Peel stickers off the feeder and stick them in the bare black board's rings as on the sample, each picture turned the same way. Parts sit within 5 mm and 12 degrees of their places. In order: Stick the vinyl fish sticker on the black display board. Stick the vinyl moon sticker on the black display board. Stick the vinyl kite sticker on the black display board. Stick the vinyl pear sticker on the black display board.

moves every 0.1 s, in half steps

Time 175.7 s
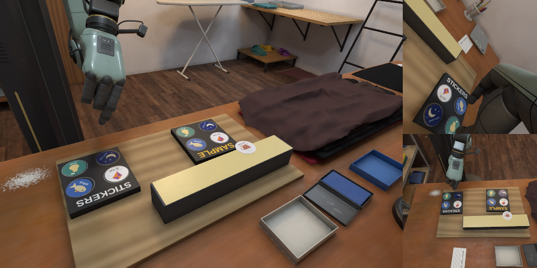C535 R447573374465593492543509410030t519522649i520590650m508553590r487549580e409567458

hold
hold
hold
hold
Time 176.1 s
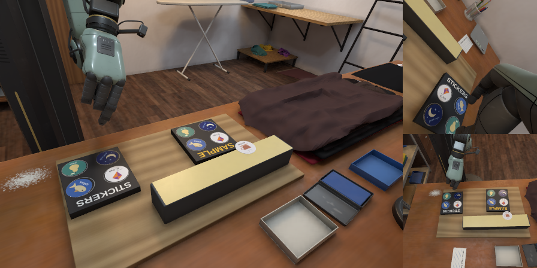C535 R447573374465593492543509410030t519522649i520590650m508553590r487549580e409567458

hold
hold
hold
hold
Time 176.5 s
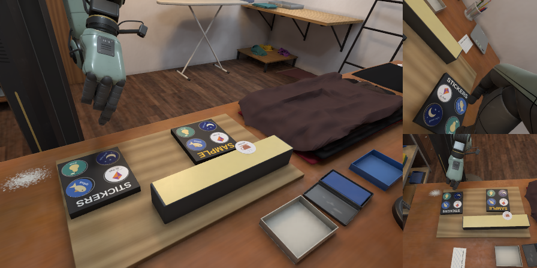C535 R447573374465593492543509410030t519522649i520590650m508553590r487549580e409567458

done
